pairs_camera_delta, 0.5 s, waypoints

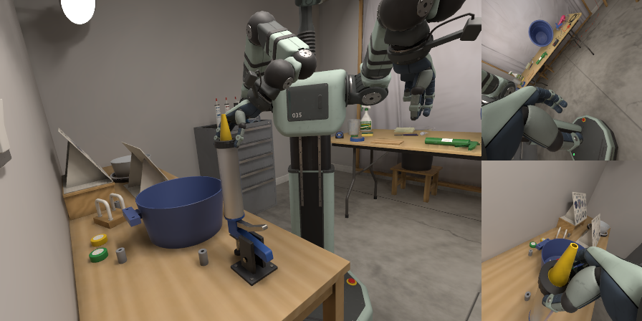R -33 -46 603, -27 96 -12, -71 -11 70, 55, tips 9 10 104, 17 78 107, 3 77 106, -11 71 102. L 352 -95 475, 9 96 25, -72 24 -65, 46, tips 13 -10 104, 20 -69 105, 5 -68 105, -8 -34 56. Base. Camera 433, -10 -97 -24

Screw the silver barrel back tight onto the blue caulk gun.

R: position x=+0 y=+2 z=-3 rotation rx=+0.1 ry=+0.4 rz=+0.3 grip=+5 thumb thumb_x=+0 thumb_y=-3 thumb_z=+0 index index_x=+0 index_y=+3 index_z=+0 middle middle_x=+0 middle_y=+4 middle_z=+0 ring ring_x=+0 ring_y=+5 ring_z=+0 | L: position x=+0 y=+1 z=-1 rotation rx=+0.1 ry=+0.0 rz=-0.1 grip=+1 thumb thumb_x=+0 thumb_y=+0 thumb_z=+0 index index_x=+0 index_y=+0 index_z=+0 middle middle_x=+0 middle_y=+0 middle_z=+0 ring ring_x=+0 ring_y=+0 ring_z=-1 | base forward=+0 left=+0 turn_left=+0.0
